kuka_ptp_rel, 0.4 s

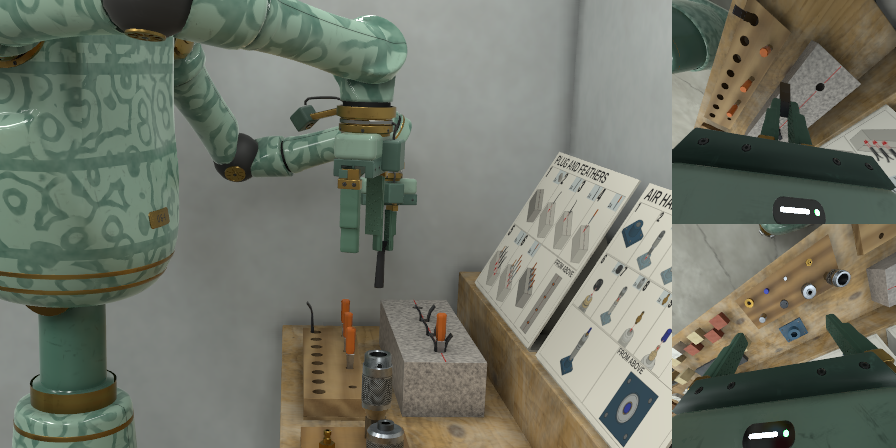R joints 96 29 -104 92 -114 94 -146, 471 -130 344, 0 0 -100, 0 100 0, 110. L joints 9 41 6 97 96 -134 2, 374 448 216, 2 -9 -100, 76 65 -4, 12. Torso joints 557. Base. Camera 722 -1196 548, -25 95 -17, 96 26 3

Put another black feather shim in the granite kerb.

R: PTP_REL {A1 0.09, A2 -0.01, A3 0.02, A4 0.12, A5 0.00, A6 0.07, A7 0.09}
L: PTP_REL {A1 12.36, A2 -3.09, A3 -2.36, A4 -18.15, A5 -8.68, A6 5.84, A7 27.37}
L: GRIP(0.1)
